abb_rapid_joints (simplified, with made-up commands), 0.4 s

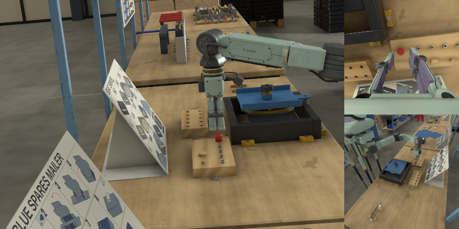R joints -54 100 83 84 80 98 156, 782 115 93, -1 0 -100, 12 99 0, 38. Torso joints 619. Base. Camera 856 1699 614, 4 -96 -29, -100 -1 -9
MoveAbsJ [-54.4,100.2,83.3,83.9,80.1,98.1,156.2], v10, fine, tool0;
g_MoveTo 37.9;
Set_torso [618.7];
Set_base [0.0,0.0,0.0];

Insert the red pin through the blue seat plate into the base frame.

MoveAbsJ [-54.5,100.1,83.5,84.4,80.4,97.7,155.3], v10, fine, tool0;
